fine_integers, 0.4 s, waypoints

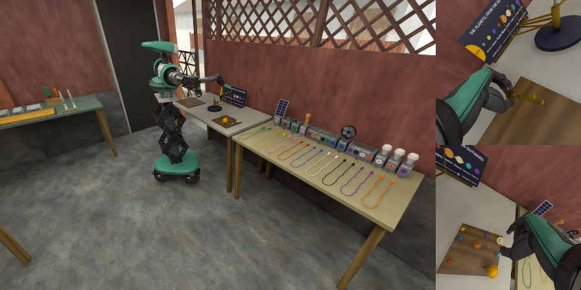R 500 -316 1071, 0 0 -100, 100 2 0, 20, tips 15 22 125, 15 72 125, 6 43 74, -10 40 66, -21 39 60. L 428 350 894, 2 -6 -100, -96 27 -4, 15, tips 14 -32 124, 23 -62 125, 6 -62 125, -10 -42 56, -22 -42 51. Base. Camera -320 -1976 1659, 34 78 -53, 92 -40 -1
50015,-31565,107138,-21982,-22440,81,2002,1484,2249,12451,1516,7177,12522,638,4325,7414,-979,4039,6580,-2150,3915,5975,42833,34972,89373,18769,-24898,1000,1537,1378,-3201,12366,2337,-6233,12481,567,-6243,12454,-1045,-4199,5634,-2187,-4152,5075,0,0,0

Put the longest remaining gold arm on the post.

50007,-31585,107136,-21979,-22438,73,2011,1500,2299,12454,1511,7220,12554,633,4334,7463,-985,4056,6546,-2096,3918,5921,46927,24359,94606,24018,-20146,1098,39,1586,-4997,11770,2189,-5283,12161,554,-5435,12138,-1021,-4183,5649,-2128,-4114,5082,5,9,0
